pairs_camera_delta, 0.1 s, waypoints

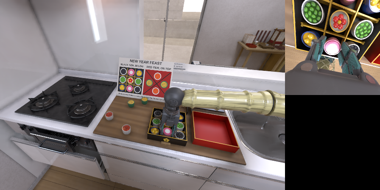R 138 192 693, 0 79 61, 97 13 -18, 48. Base. Camera 653, 0 -79 -61

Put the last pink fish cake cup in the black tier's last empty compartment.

position x=+0 y=+9 z=+7 rotation rx=+0.3 ry=-0.5 rz=+0.0 grip=-1 | base forward=+0 left=+0 turn_left=+0.0
